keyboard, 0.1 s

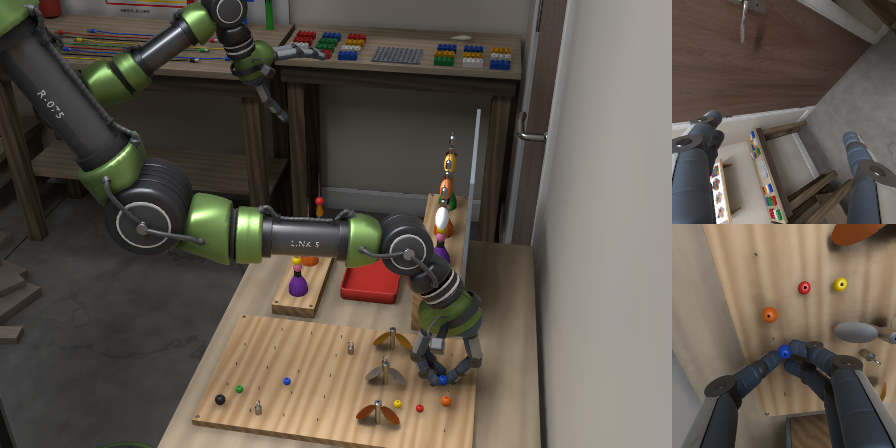R 155 809 857, 0 100 0, -97 0 26, 5, tips 0 -12 146, 12 13 147, -12 7 146. L -81 600 1486, 76 56 33, -52 83 -22, 126, tips 0 75 145, 12 -74 147, -12 -74 147. Base. Camera 826, -1 53 85, 100 1 0

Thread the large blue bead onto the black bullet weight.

R> r4 x5
